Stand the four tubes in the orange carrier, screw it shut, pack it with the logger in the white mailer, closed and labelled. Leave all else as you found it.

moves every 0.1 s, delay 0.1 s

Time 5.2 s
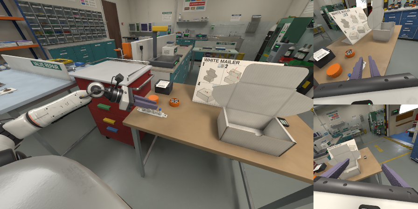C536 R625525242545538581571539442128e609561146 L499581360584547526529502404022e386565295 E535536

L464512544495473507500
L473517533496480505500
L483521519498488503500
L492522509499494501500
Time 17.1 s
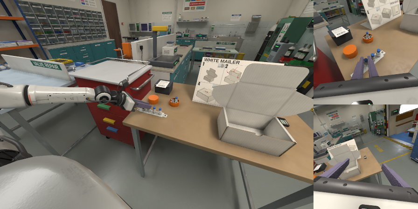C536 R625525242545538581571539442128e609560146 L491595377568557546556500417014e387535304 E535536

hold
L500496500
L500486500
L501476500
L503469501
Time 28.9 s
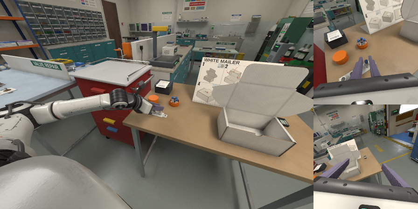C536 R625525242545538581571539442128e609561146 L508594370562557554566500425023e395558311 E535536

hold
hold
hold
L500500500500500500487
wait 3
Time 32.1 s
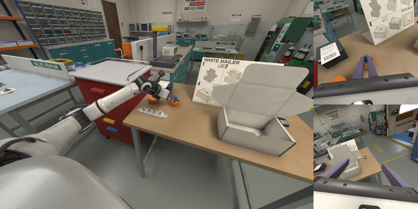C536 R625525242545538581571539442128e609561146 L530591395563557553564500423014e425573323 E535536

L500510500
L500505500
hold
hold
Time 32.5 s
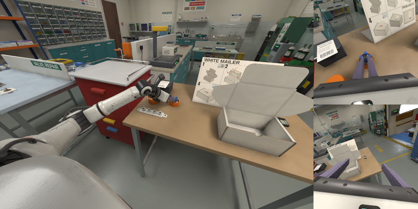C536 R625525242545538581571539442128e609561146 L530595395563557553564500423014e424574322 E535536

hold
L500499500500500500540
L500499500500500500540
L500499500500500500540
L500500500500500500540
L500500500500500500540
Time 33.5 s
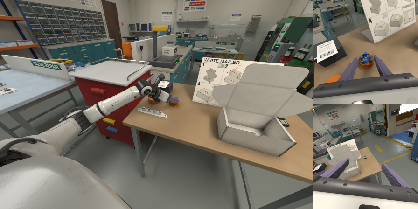C536 R625525242545538581571539442128e609561146 L530595395563557552564500423074e425574323 E535536

hold
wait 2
L500499500
L500496500
L499487500
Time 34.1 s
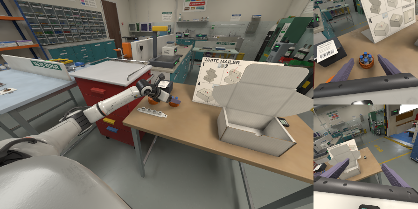C536 R625525242545538581571539442128e609561146 L530595395563557552564500423094e425574323 E535536

L497476501
L485474502500500499500
L466481504499499498500
L451492507
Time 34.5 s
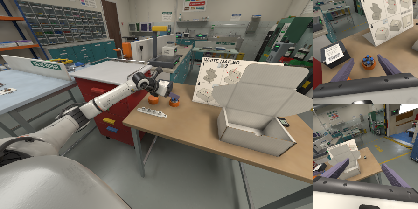C536 R625525242545538581571539442128e609561146 L525586396563557553564499423094e423571324 E535536

L447501509500499499500e458480485
L449510510500499500500
L450518511500499501500
L460518509500499502500
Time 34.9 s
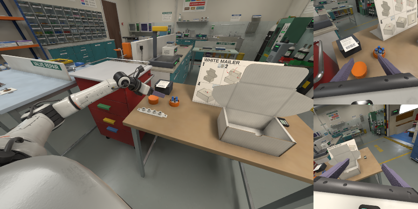C536 R625525242545538581571539442128e609561146 L502587400563557553566499425094e405563317 E535536

L479510504
L493504501
hold
hold
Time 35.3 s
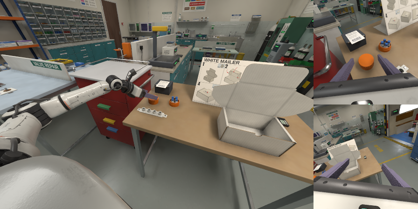C536 R625525242545538581571539442128e609561146 L494591402562557554566500425094e398559314 E535536

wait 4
L501500500
hold
hold
hold
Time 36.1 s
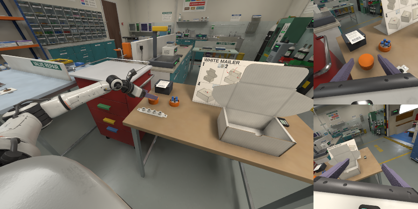C536 R625525242545538581571539442128e609561146 L494591402561558554566500425094e399559314 E535536

L505508504
L509516508
L511521510
L510519509
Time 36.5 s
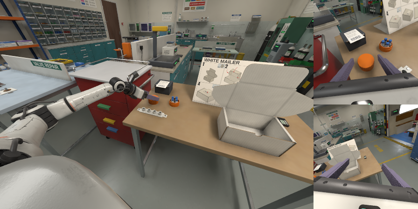C536 R625525242545538581571539442128e609561146 L497596404562558554566500425094e401562315 E535536

L507512505
L502505503
L500501501
hold
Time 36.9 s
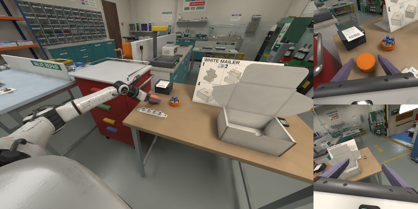C536 R625525242545538581571539442128e609561146 L499600406561558554566500425094e405567316 E535536

hold
L500500500500500500460
L500500500500500500460
L500500500500500500460
L500500500500500500460
L500500500500500500490
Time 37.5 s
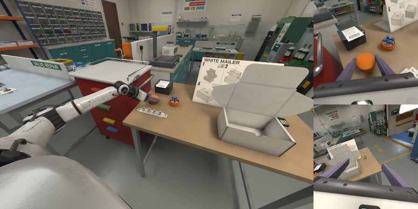C536 R625525242545538581571539442128e609561146 L499600406561558554566500425069e405567316 E535536

L500500500500500500490
L500495500500500500490
L500485500
L498474496500502500500
L496467490500505500500
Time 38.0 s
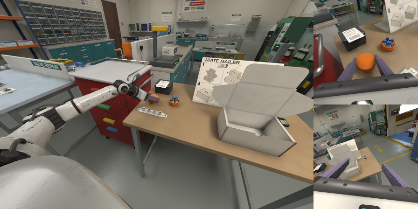C536 R625525242545538581571539442128e609561146 L499598406562557554566500425069e405566316 E535536

L491464482500511500500
L486464471500518500500
L483465464500522500500
L482466460500524500500
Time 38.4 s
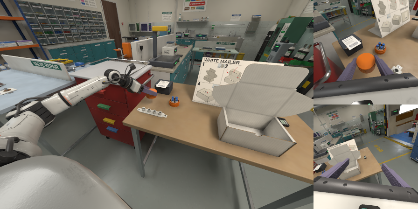C536 R625525242545538581571539442128e609561146 L495583398569558544554500416069e399557314 E535536

L481467459500525500500
L480466458500525500500
L481468460499523500500
L482471465499521500500
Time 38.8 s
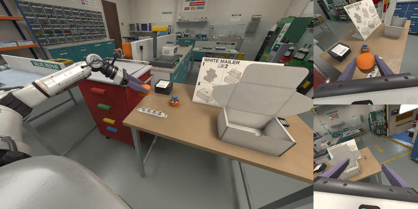C536 R625525242545538581571539442128e609561146 L487568381580557517521501402069e391547310 E535536

L487480475500515500500
L493491488500507500500
hold
hold
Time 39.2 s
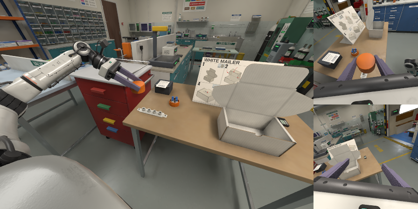C536 R625525242545538581571539442128e609561146 L481559371582558500500500400069e391545309 E535536

hold
hold
hold
R500496500e500495500 L500496500e500496500
R500488500e500488500 L500489500e500489500
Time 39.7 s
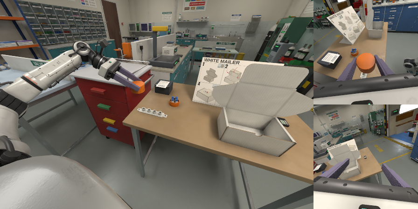C536 R625525242545538581571539442128e609561146 L481559371582558500499500400069e391545309 E535536

R500481500e500481500 L500481500e501482501
R500476500e501475500 L500476500e502480502
R500475500e501474499 L500474500e502481502
R500476500e501476500 L500477500e501481501
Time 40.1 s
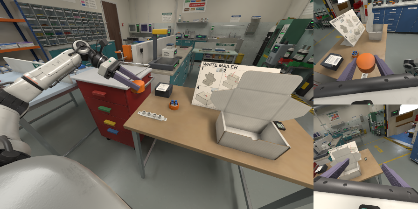C536 R625524242545538581571539442128e609561146 L481558371582558500499500400069e391547310 E535536

R500478500e500479500 L500479500e501480501
R500479500e500479500 L501479500e500479500
R500481500e499481500 L500480500e500479500
R500482500e499482500 L500481500e499477499
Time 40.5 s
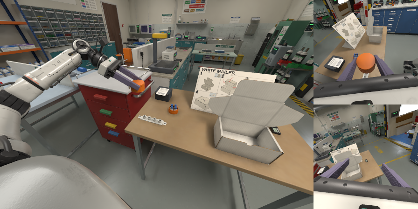C536 R625523242545538581571539442128e610560146 L481557371582558500500500400069e392547310 E535536

R500485500e498487501 L500485500e498476498
R500492500 L500491500e498485498
Le499495499
hold
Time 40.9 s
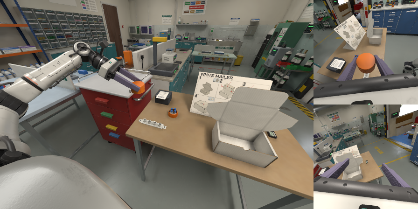C536 R625526242545538581571539442128e609561146 L481560371582558500499500400069e391546309 E535536

R500499500
hold
hold
B501500495
B504500482
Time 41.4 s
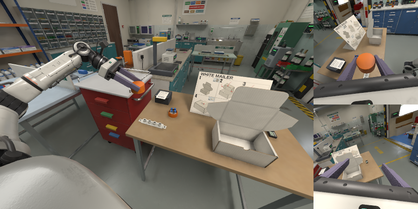C536 R625525242545538581571539442128e609561146 L481559370582558500500500400069e391545309 E535536

L501500500 B508500465
R501501500 L502500500500501500500 B512499451
R501501499 L502500500 B515499441
R501500499 B516499434
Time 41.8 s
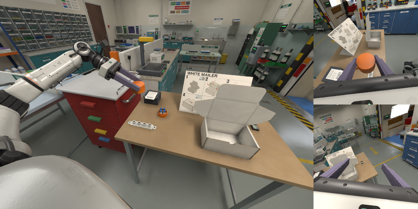C536 R625525242545538581571539442128e610561148 L482559370582557499499500400069e389546307 E535536

L501500500 B516499431
B515499434
B514499441
B511500451
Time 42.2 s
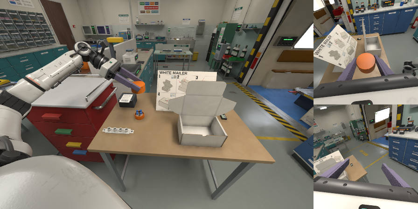C536 R625525242545538581571539442128e610561148 L482559370582558499498500400069e389547307 E535536

B508500465
L498499500 B504500481
R499500501 B505500495
L498500500 B513500501
